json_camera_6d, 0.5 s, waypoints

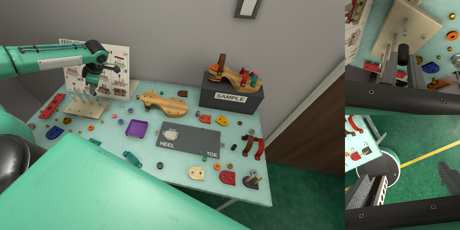R 569 -15 191, 0 62 79, 89 36 -28, 110. L -387 -123 761, -41 59 69, 12 79 -60, 16. Base. Head 27 52. Camera 664, 0 -61 -79
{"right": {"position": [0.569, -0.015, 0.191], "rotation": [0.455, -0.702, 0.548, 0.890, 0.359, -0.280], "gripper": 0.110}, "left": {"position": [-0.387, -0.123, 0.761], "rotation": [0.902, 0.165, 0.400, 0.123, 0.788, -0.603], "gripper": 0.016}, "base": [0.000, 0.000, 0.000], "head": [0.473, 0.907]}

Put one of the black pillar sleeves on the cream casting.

{"right": {"position": [0.570, -0.015, 0.191], "rotation": [0.455, -0.701, 0.549, 0.891, 0.360, -0.279], "gripper": 0.110}, "left": {"position": [-0.389, -0.113, 0.774], "rotation": [0.900, 0.166, 0.402, 0.123, 0.788, -0.603], "gripper": 0.000}, "base": [0.000, 0.000, 0.000], "head": [0.472, 0.907]}
